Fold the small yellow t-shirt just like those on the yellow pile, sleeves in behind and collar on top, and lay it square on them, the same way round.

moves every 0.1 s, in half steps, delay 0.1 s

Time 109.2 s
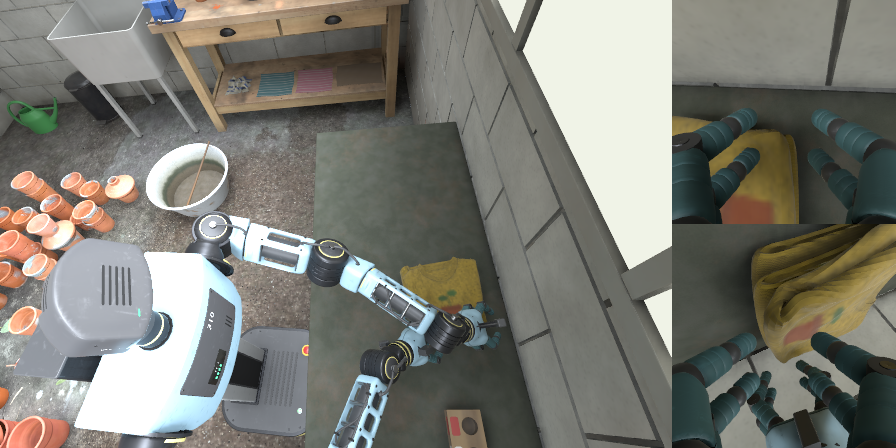C560 R539726293567562540489454588041t518471631i519529631m481529631r481471631e463676207 L572725299565573521512517402041t518529631i519472631m481472632r481528631e473682331

R491464505 L491464507494500499500e506488527
R491458507498500500500 L490458511494500499500
R491456509496500499500 L490456511494500499500
R492454511 L490454513492500499500
R492458513e505474509 L492458513
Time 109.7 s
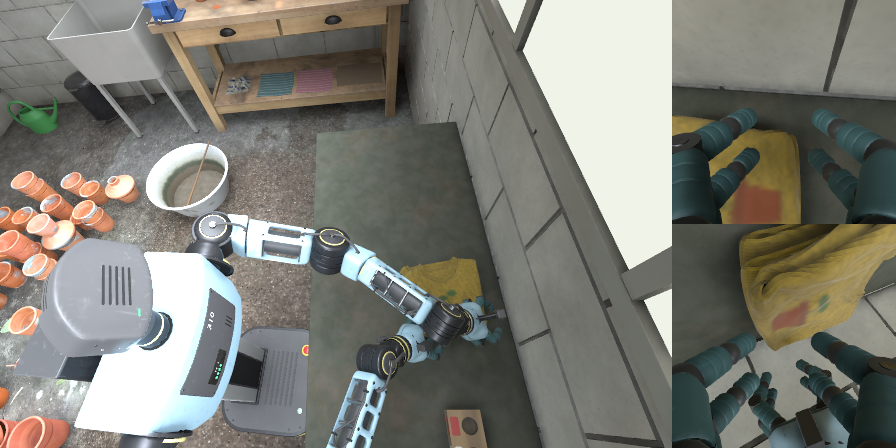C560 R537717294568563539489456589041t518471631i519529631m481529631r481471631e464671207 L571717300565574517512512402041t518529631i519471631m481472632r481529631e474681338

R492466511498500500500e503476506 L492466511494500499500
R495476507 L493476507
R497486504 L495486505
hold
R498498500
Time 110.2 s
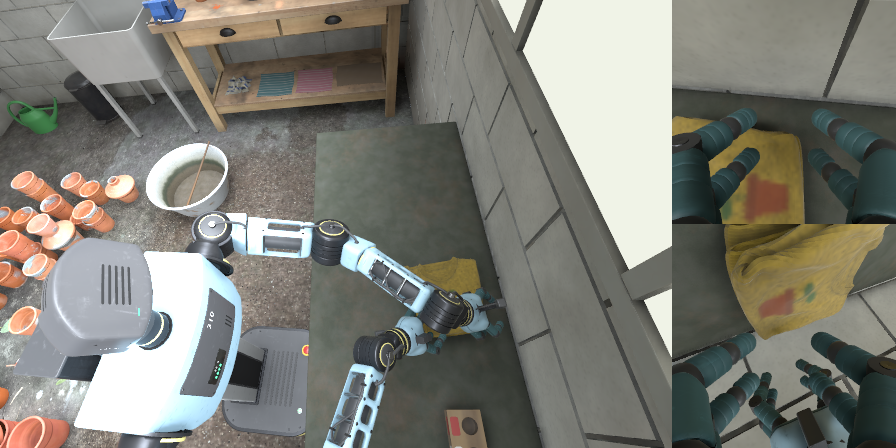C560 R536712296568563538489458590041t518471631i519529631m481529631r481471631e464667208 L570711302565574515512509401041t518529631i519471631m481472632r481529631e474680342

hold
hold
B499504500
B498515500
B496530500
B494543500
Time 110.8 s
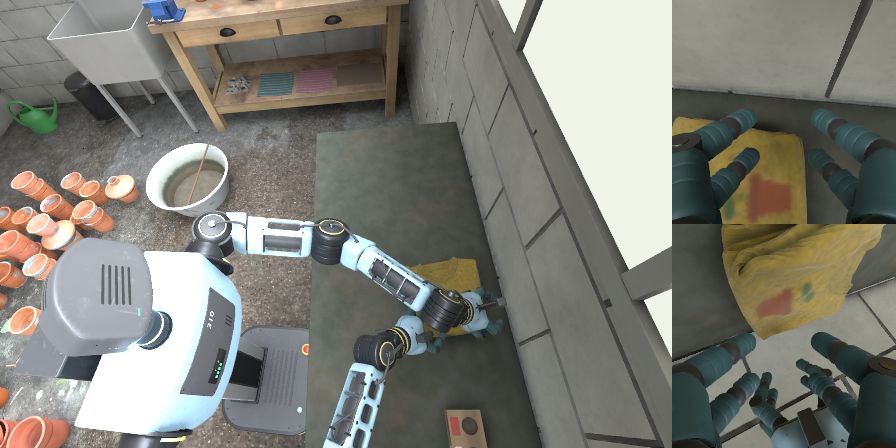C560 R536712299568563539489457590041t518471631i519529631m481529631r481471631e464667214 L570711305565574515512510401041t518529631i519471631m481472632r481529631e474680348

B492552500
B491554500
B492551500
B494541500
B496527500
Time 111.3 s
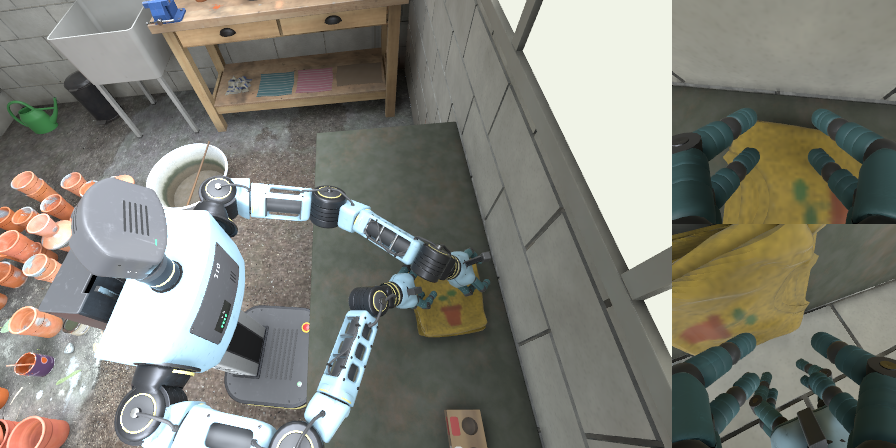C560 R534712328568563538489458590041t518471631i519529631m481529631r481471631e462667240 L568711334566574515512509401041t518529631i519471631m481472632r481529631e472680374

B498512500
hold
hold
hold
L497498506
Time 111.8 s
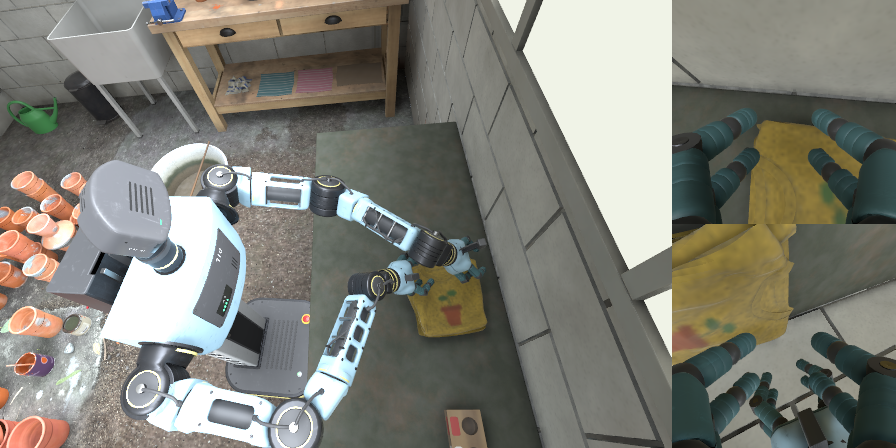C560 R534712331568563538489457590041t518471631i519529631m481529631r481471631e462668243 L568711337565574515512509401041t518529631i519471631m481472632r481529631e472680377

hold
hold
hold
hold
R494498499 L494498499
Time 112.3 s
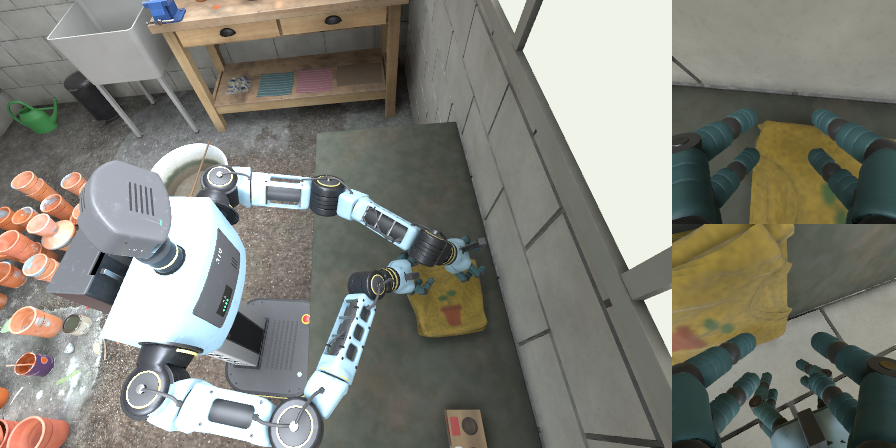C560 R534712332568563538489457590041t518471631i519529631m481529631r481471631e462667243 L568711338565574515512509401041t518529631i519471631m481472632r481529631e472680377

R490500501498500498500 L492498501t500499500
R480500499496500497500 L488498502498500502500
R472502498493502495500t500501500i500498500m500499500r500502500 L482500502497500504500i500502499m500503499r500498499
R462504497491502495500i500499500r500501500 L475500503495500505500t500499500i500501500m500501500r500499500
R456508498487502494500 L469500502495500507500i500502500m500502500r500499500
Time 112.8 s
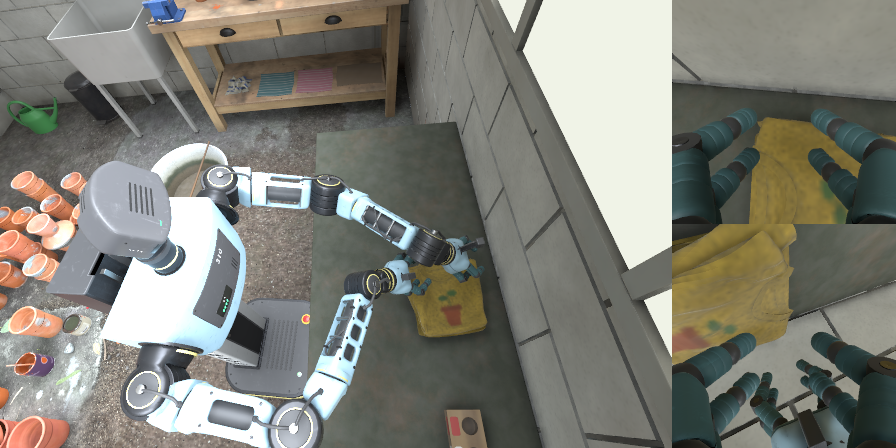C560 R531712332569563536489460591041t518471631i519528631m481529631r481472631e462668242 L566711338565575514512508401040t518528631i519472631m481472631r481528631e472681379

R448510497485502492500t500505499i500493499m500493499r500506499 L465502503493500509500t500495499i500506499m500506499r500494499
R442514498483502492500t500501500i500498500m500499500r500501500 L460504501492500511500t500497500i500503500m500503500r500497500
R442518498481502489500t500504499i500493499m500494499r500506499 L457506502492500511500t500494498i500509498m500509498r500491498
R443520500481502489500t500500501i500499500m500500501r500500501 L456506500492500511500t500498500i500501500m500501500r500498500
R449522501479502489500t500501500i500501500 L455510502492498513500t500496499i500506499m500506499r500494499
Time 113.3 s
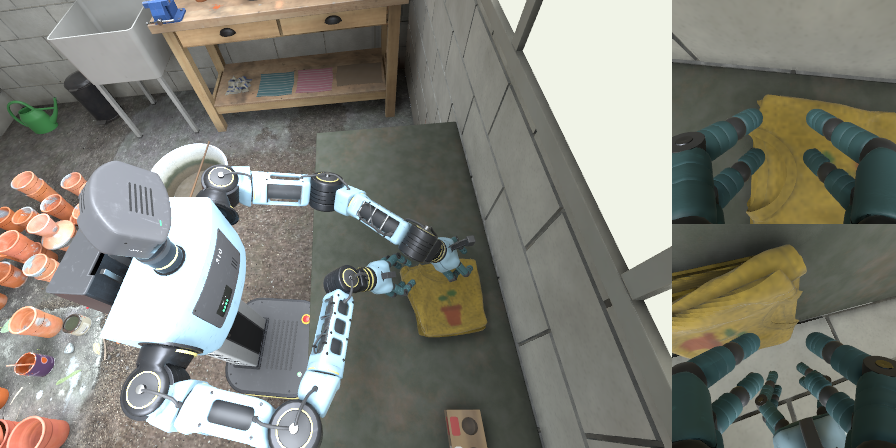C560 R520715331573562528488472595033t518475631i519523631m481524631r481476631e462668243 L558712338559580510512504401029t518523630i519478630m481478630r481522630e470684384

R455524502481502489500i500501500m500500501r500500501e505498523 L455512502492498513500t500502501i500498501m500499501r500502501
R461526503483502490500i500502500 L455514502494500511500t500498500i500504500m500504500r500497500
R465528503485502488500t500501500i500500501r500501500 L458516500496500512500t500501501i500499501m500499501r500501501
R467534504486502486500 L458518500498500512500i500499500m500498500r500501500
R471536502488502484500i500499500m500498499r500502499 L458522498498500512500t500500501i500499500m500499500r500500501
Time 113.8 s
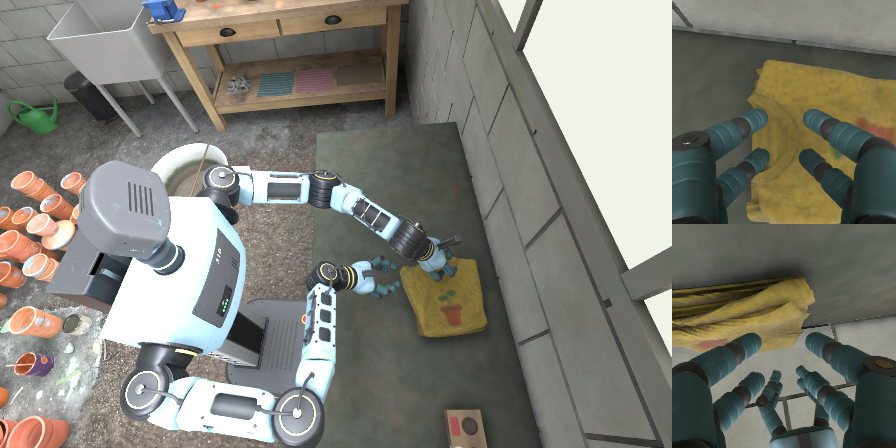C560 R512721331579558519487485598033t518476631i519524631m481524631r481476631e463669248 L549716338552585506512500401026t518522631i519480631m481481631r481520631e468688388

R473540502488502484500m500499500r500501500 L458526498498500512500t500499500i500499500m500498500r500501500e492512513
R477542505488502484500t500501500 L460530497498500512500i500501500m500501500r500499500e492512511
R481542506490502487500 L464530499499500510500i500499500m500499500r500501500e493512509
R485536504491502489500 L468528498499500508500e493512507
R490530503493500491500 L472524498499500508500
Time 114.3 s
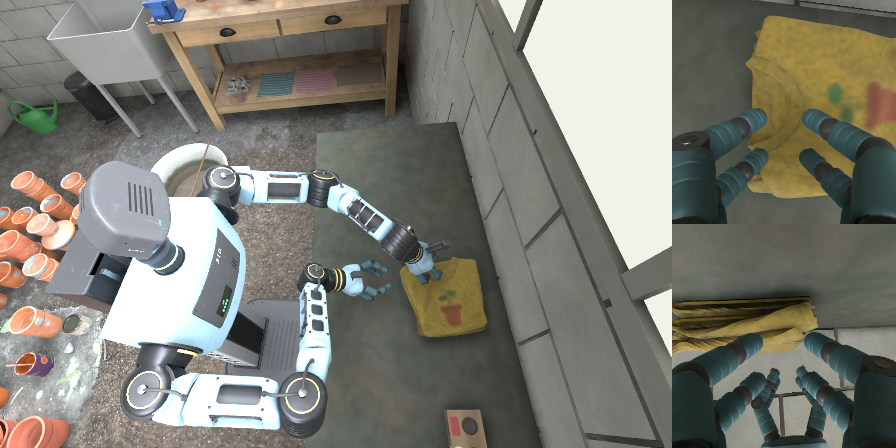C560 R507729332585551513487495599030t518477631i519523631m481523631r481477631e463675254 L541722338545589505512500401026t518521631i519479631m481479631r481521631e466691391

R492524501493500493500 L478518499t500499500i500501500m500501500r500499500
R494518501 L484512498499500504500i500501500m500501500r500499500
R496512501497500496500 L490508499
hold
L496500499
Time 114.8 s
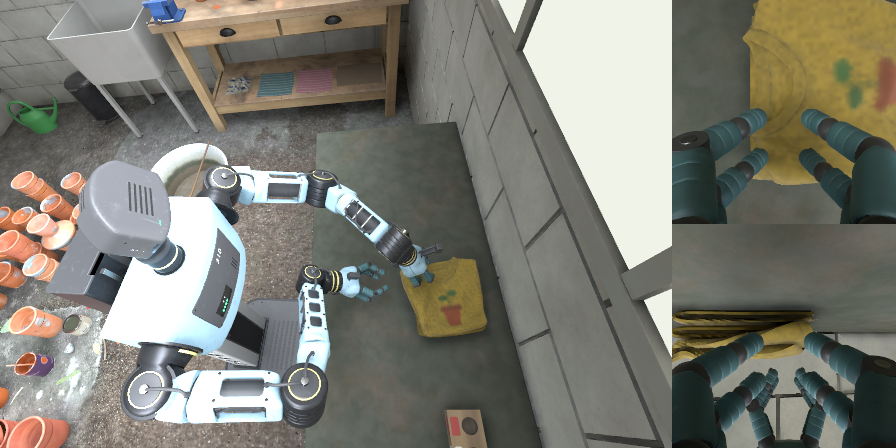C560 R506734333588547511487500599030t518477631i519523631m481523631r481477631e462677257 L537726338542590505512500401025t518521631i519479631m481479631r481521631e465692392

hold
Lt500501500
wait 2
L498500500
L498502498
L498508498
L498512498
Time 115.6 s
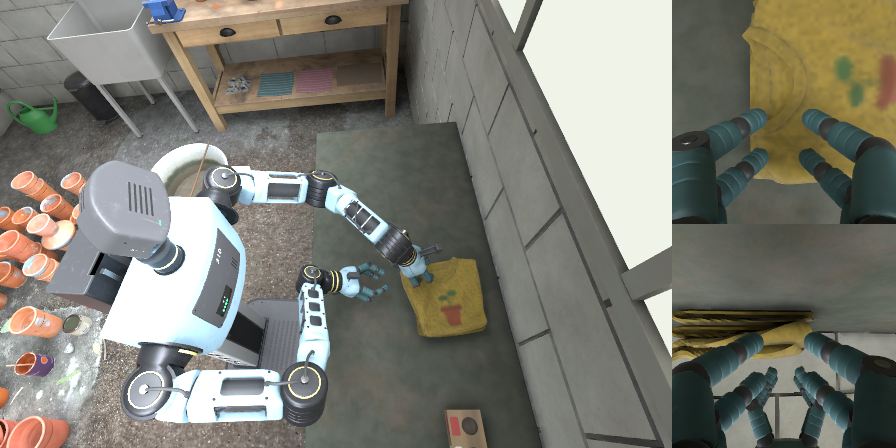C560 R506734333588547511487500599030t518477631i519523631m481523631r481477631e462677257 L537726338542591505512500401026t518521631i519479631m481479631r481521631e465692392

L498518498
L498522498
L498526498
L496526497
L496524497
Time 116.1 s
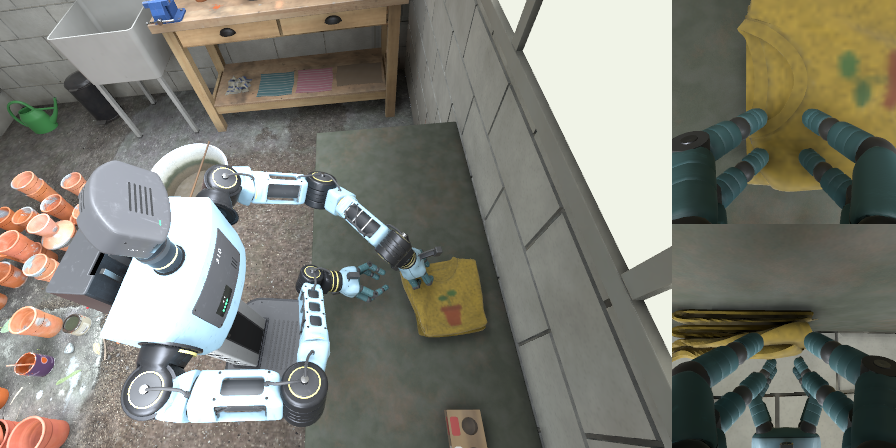C560 R506734333588547511487500599030t518477631i519523631m481523631r481477631e462677257 L537731338542591505512500401026t518521631i519479631m481479631r481521631e464694392

L498518498
L498512500r500501500
L498508500
hold
hold
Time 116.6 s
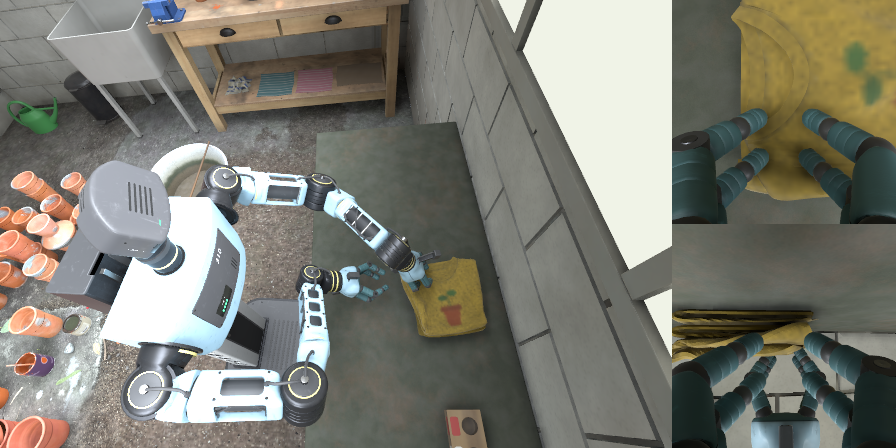C560 R506734333588547511487500599030t518477631i519523631m481523631r481477631e462677257 L537734337542590505512500401026t518521631i519479631m481479631r481521631e464695392

hold
Lt500495499i500506499m500507499r500494499
Lt500497500i500502500m500502500r500498500
Lt500494499i500509498m500509498r500491498
Lt500498501i500501501m500501501r500498501
Lt500496498i500506498m500507498r500493498
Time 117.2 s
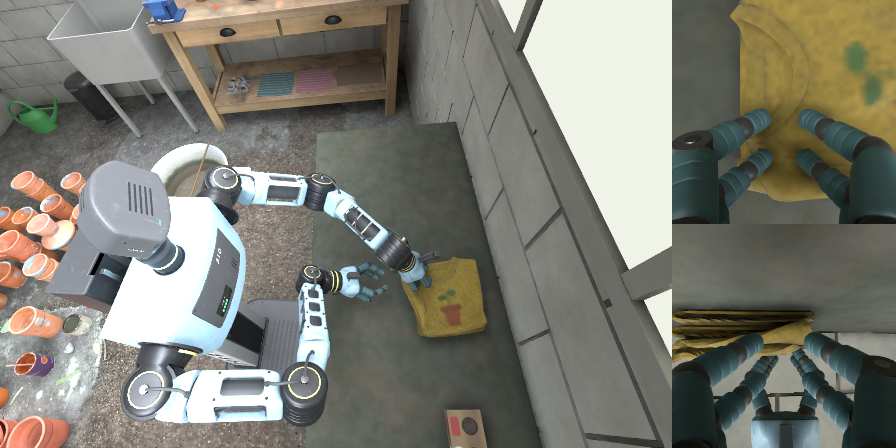C560 R506734333588547511487500599030t518477631i519523631m481523631r481477631e462677257 L537734337542591505512500401017t518517631i519484630m481484630r481517630e464696391

Lt500498500i500500501m500500501r500499501
Lt500495498i500507498m500507498r500493498
Lt500500501i500499501m500499501r500500501
Lt500496499i500507498m500508498r500493498
Lt500500501i500499501m500499501r500500501
Lt500497499i500506498m500506498r500493498
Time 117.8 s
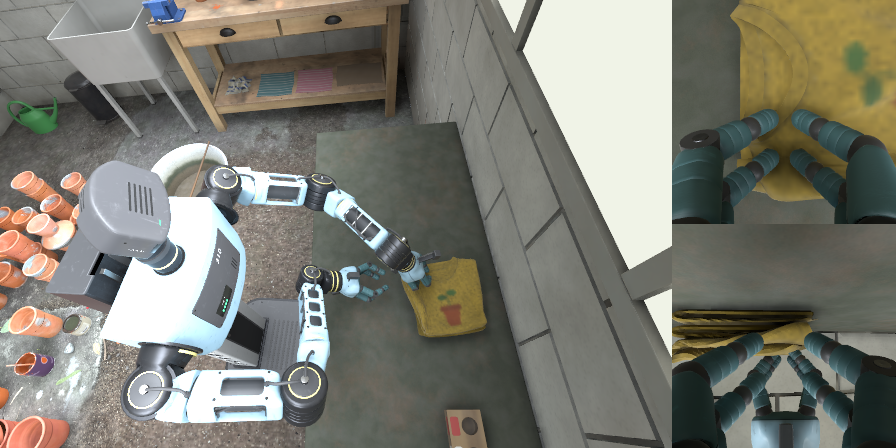C560 R506734333588547511487500599030t518477631i519523631m481523631r481477631e462677257 L537734337542591505512500401007t518512630i519489629m481490630r481512630e464696392

Lt500501502i500498502m500497502r500501502
Lt500496499i500506498m500507498r500493498
Lt500499501i500499502m500499502r500501502
Lt500496498i500506498m500507498r500493498
Lt500498501i500500502m500501501r500499501
Lt500497501i500502501m500503501r500497501
Li500501502
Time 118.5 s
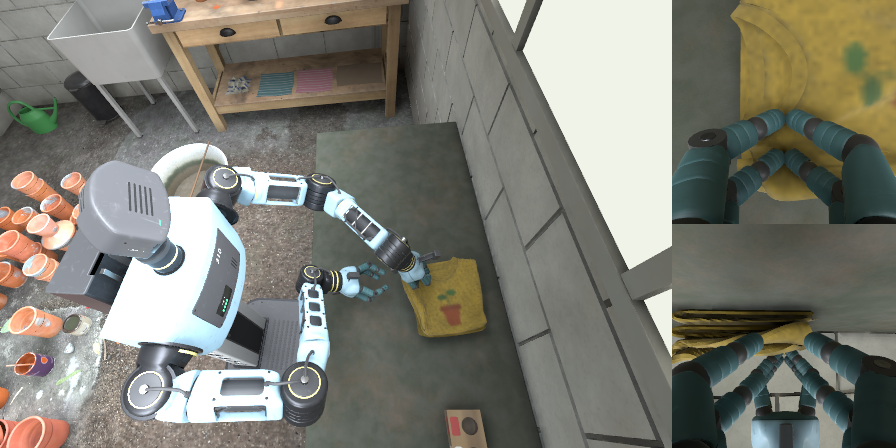C560 R506734333588547511487500599030t518477631i519523631m481523631r481477631e462677257 L537734337542591505512500401000t518509630i519493630m481493630r481507630e464696392

Lt500496501i500503501m500504501r500496501
Lt500495500i500505500m500506500r500495500
Lt500494499i500506499m500507499r500494499
Lt500496498i500505498m500506497r500494498
Lt500486493i500520490m500520489r500480489
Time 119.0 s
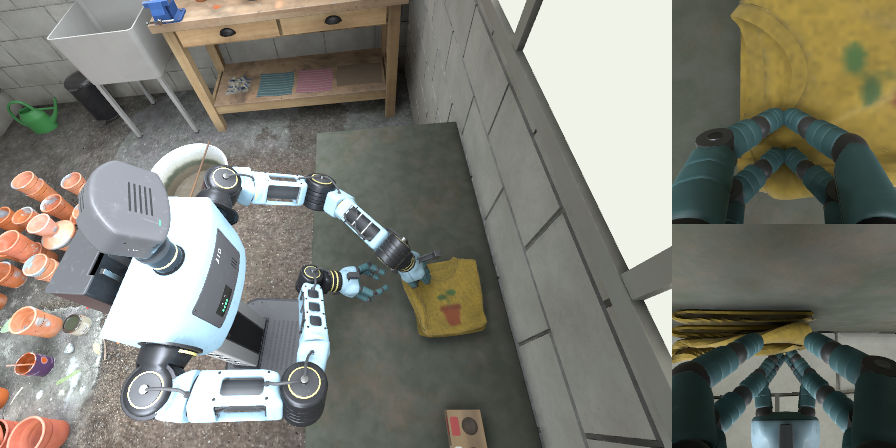C560 R506734333588547511487500599030t518477631i519523631m481523631r481477631e462677257 L537734337542591505512500401000t518504631i519494632m481495632r481506632e464695392

Lt500477486i500534477m500534476r500466477
Lt500470479i500542464m500542463r500458464
Lr500458464
hold
Lm500541464
hold
L498500500
L500502500
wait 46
L498498498i500541465r500459465
Lt500479487i500533476m500533476r500467476
L498494498t500496496i500512492m500511492r500489492
L498494500t500505500i500498499m500497499r500503499
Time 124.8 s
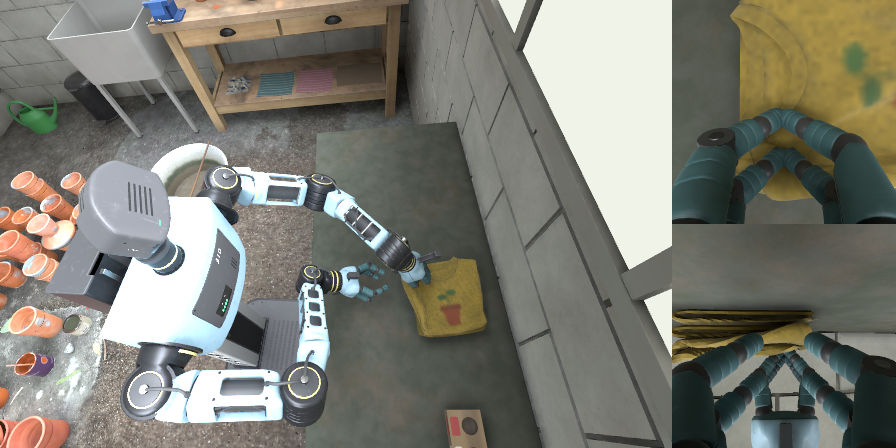C560 R506734333588547511487500599030t518477631i519523631m481523631r481477631e462677257 L537734337542591505512500401000t518504631i519494632m481495632r481505632e464695391

L498492498t500512500i500490499m500489499r500512499
L498490498t500506501i500494500m500494500r500508500
L498490498t500511501i500488500m500488500r500513500
L498490500t500505500i500494500m500494500r500506500
L498490500t500509500i500490500m500490500r500509500
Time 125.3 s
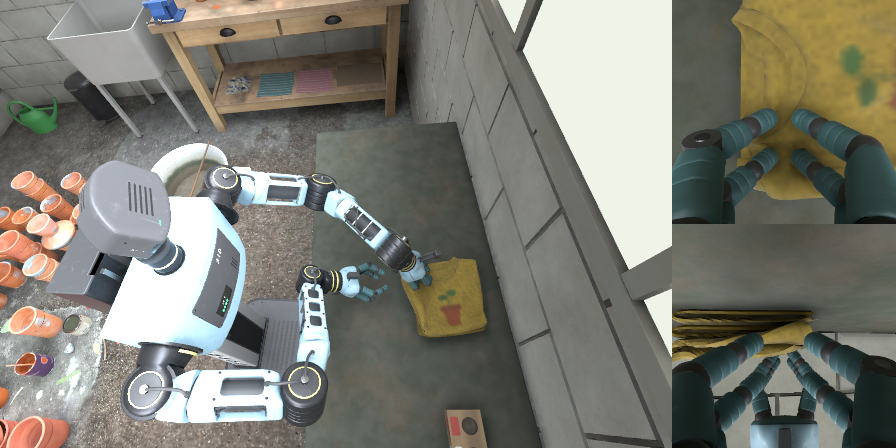C560 R506734333588547511487500599030t518477631i519523631m481523631r481477631e462677257 L537733337542591505512500401017t518517631i519484631m481484631r481517631e464695391

L498490500t500504500i500495500m500495500r500504500
L498492498t500506500i500493500m500493500r500506500
Li500496500
hold
L498502500r500501500
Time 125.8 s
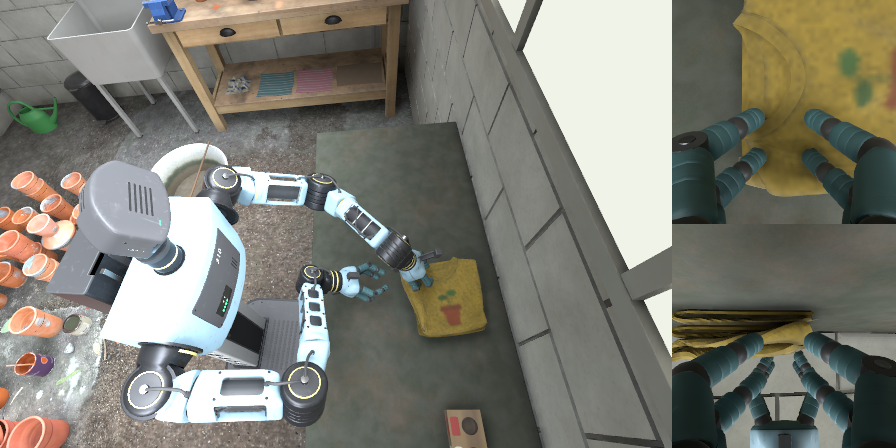C560 R506734333588547511487500599030t518477631i519523631m481523631r481477631e462677257 L537731337542591505512500401031t518524631i519477631m481476631r481524631e464695391

L498506500
L498512500
L498516500
L496518499
L496518499
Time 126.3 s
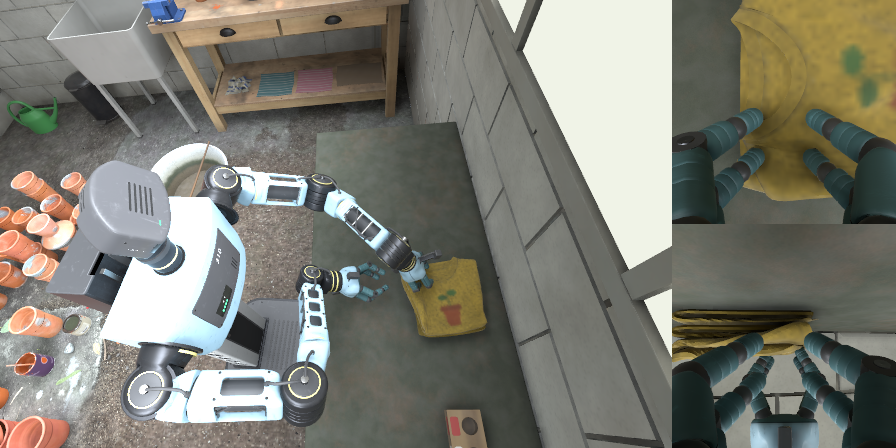C560 R506734333588547511487500599030t518477631i519523631m481523631r481477631e462677257 L537734337542590505512500401032t518524631i519476631m481476631r481524631e464696391

L496516497
L498514500
L498514500
L498512500502500502500r500501501
Lm500501500
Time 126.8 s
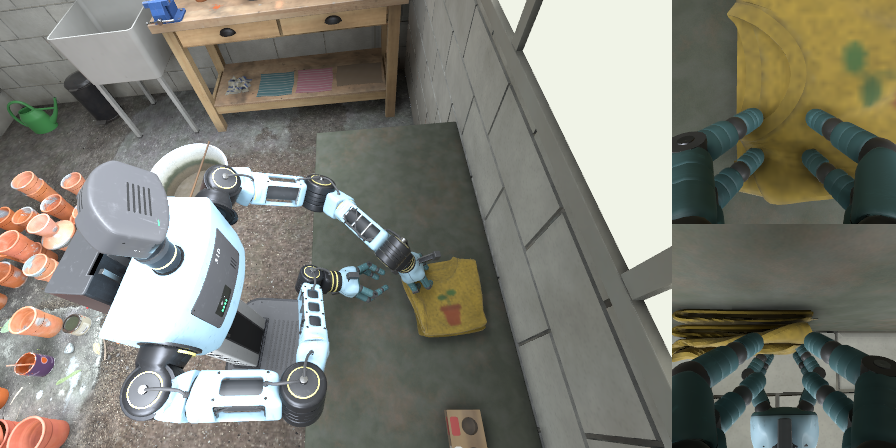C560 R506734333588547511487500599030t518477631i519523631m481523631r481477631e462677257 L537735337543590504512499401032t518524631i519476631m481475631r481523630e463696391

Lr500502502
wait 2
L498508502r500503502
L498506502i500501500r500502502
Lt500496499i500507499m500507499r500496500
L498506500t500499500i500501500m500501500r500500501
Lt500494499i500508498m500508498r500493499
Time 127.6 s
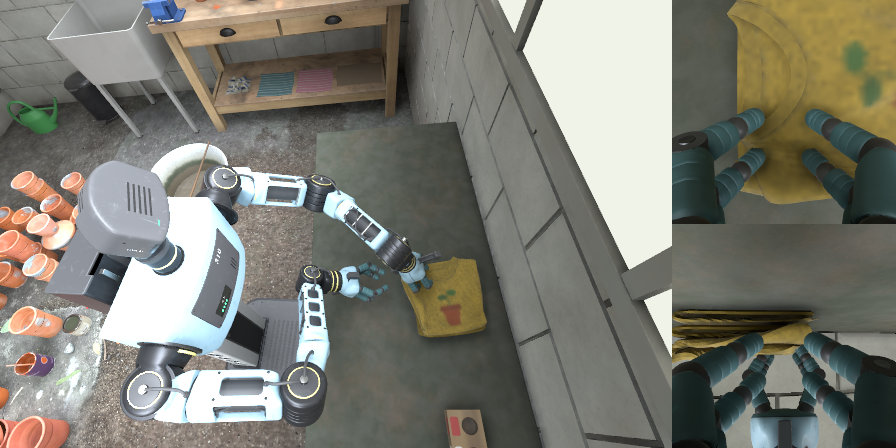C560 R506734333588547511487500599030t518477631i519523631m481523631r481477631e462677257 L537735337542591504512499401027t518522631i519479631m481478631r481523631e464696391

Lt500498500i500501500m500502500r500497500
Lt500496499i500508498m500508498r500493499
Lt500498501i500500501m500502501r500501501
Lt500494499i500509498m500509498r500491498
Lt500499501i500498501m500499501r500502501
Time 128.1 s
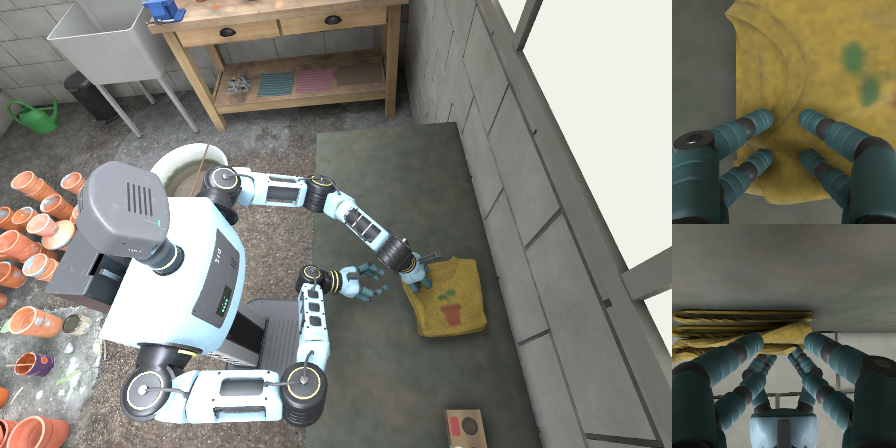C560 R506734333588547511487500599030t518477631i519523631m481523631r481477631e462677257 L537735337542591504512499401017t518518631i519484630m481483630r481522630e464696391

Lt500494498i500509497m500509497r500489497
Lt500501501i500498501m500498501r500500501
Lt500497499i500504499m500505499r500494499
Lt500500501i500498502m500499502r500502501
Lt500494498i500508497m500508497r500490497
Lt500501501i500498501m500499501r500500501
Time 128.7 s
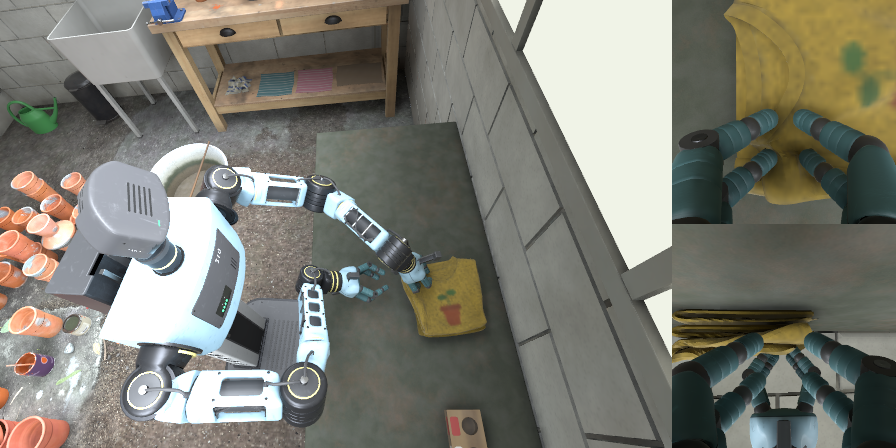C560 R506734333588547511487500599030t518477631i519523631m481523631r481477631e462677257 L537735337542591504512499401010t518514630i519488630m481487630r481521630e464696391

Lt500494498i500510496m500511496r500487497
Lt500502501i500497502m500498501r500500501
Lt500494498i500508497m500509497r500490497
Lt500503502i500495503m500496502r500502501
Lt500497499i500505498m500506498r500492498
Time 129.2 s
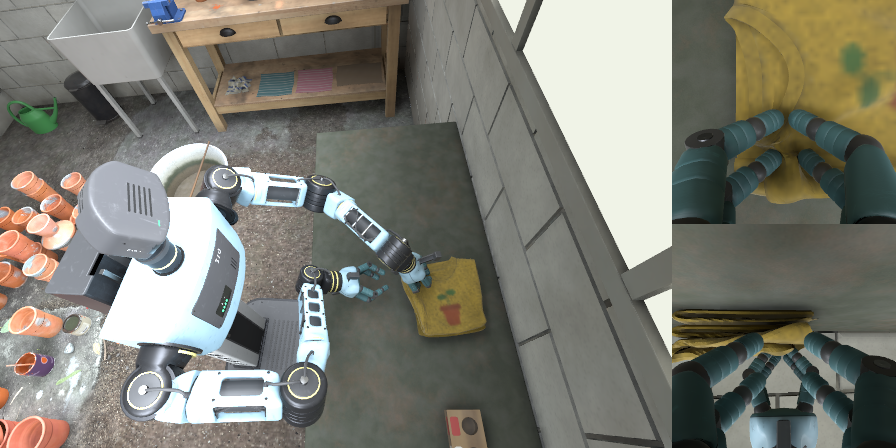C560 R506734333588547511487500599030t518477631i519523631m481523631r481477631e462677257 L537735337542591504512499401002t518510630i519493629m481491630r481520630e464696391

Lt500502501i500496502m500498501r500500501
Lt500494498i500508497m500509497r500490498
Lt500490495i500515493m500516492r500481493
Lt500488494i500518490m500519490r500478491
Lt500501501i500499501m500498501r500498500
Lt500496499i500507497m500505498r500492498
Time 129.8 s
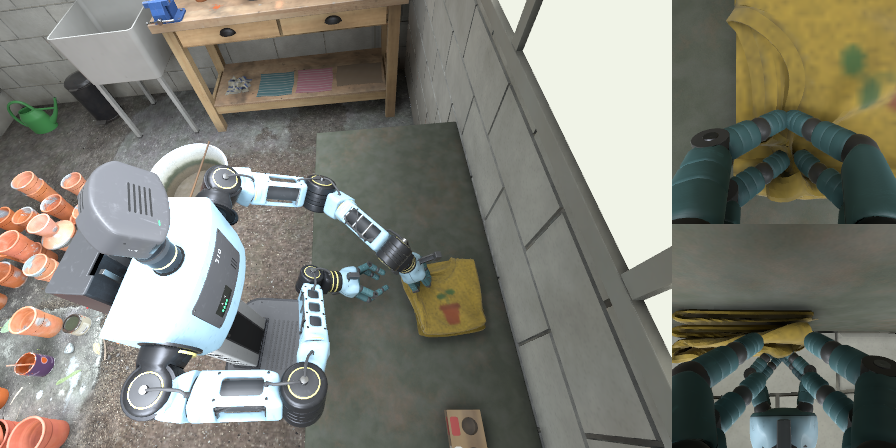C560 R506734333588547511487500599030t518477631i519523631m481523631r481477631e462677257 L537735337542591505512499401000t518508630i519495629m481496628r481516629e464696391

Lt500501501i500500501m500499502r500498501
Lt500493497i500511495m500510496r500487496
Lt500499500i500501500m500499501r500498500
Lt500493497i500510495m500508496r500488496
Lt500499500i500502500m500501500r500497500
Lt500490495i500515492m500514492r500483493
Lt500498502i500501502m500494503r500504502
hold
Li500501502
Lt500494499i500505500r500503501
Lt500493499
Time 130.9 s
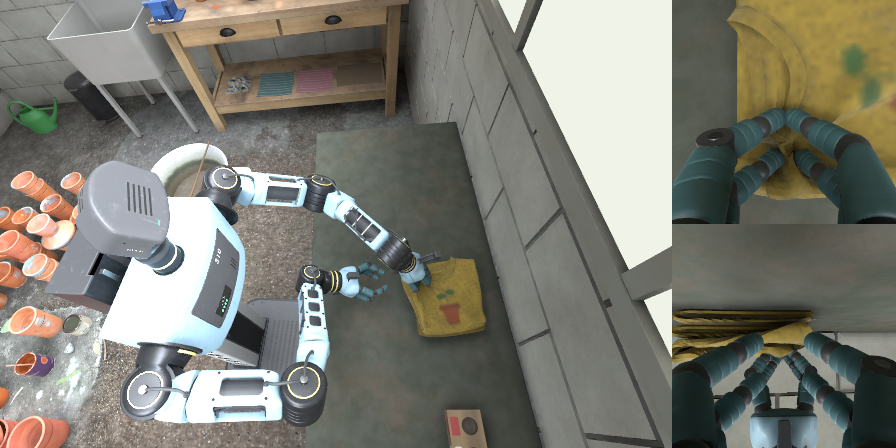C560 R506734333588547511487500599030t518477631i519523631m481523631r481477631e462677257 L537735337542591505512499401000t518507632i519494632m481492631r481517630e464696391

Lt500487494i500517491m500516493r500486496
Lt500477486i500532477m500531480r500470485
Lt500470477i500543462m500540467r500459473
Lt500471479m500536470r500461474
Li500542464
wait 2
L498504502
L498502502
L498496502
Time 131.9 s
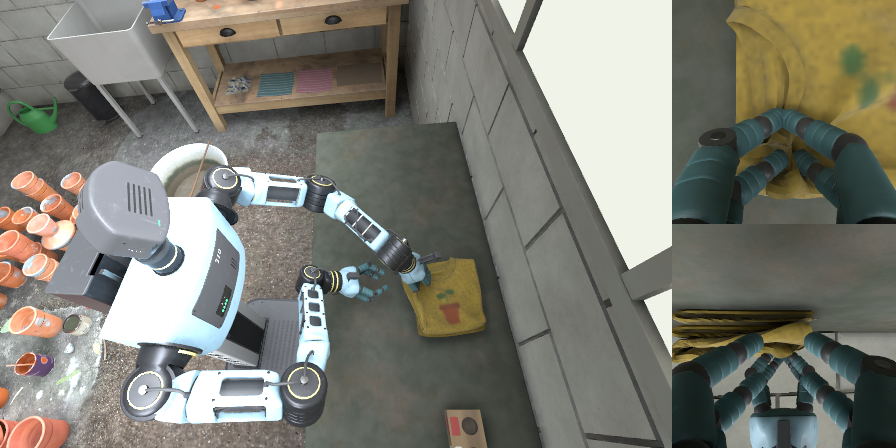C560 R506734333588547511487500599030t518477631i519523631m481523631r481477631e462677257 L537735337542591505512499401000t518504631i519495632m481497629r481514629e464696391

L498490502
L498482502
L500476500
L500470498
L503468496e510482497
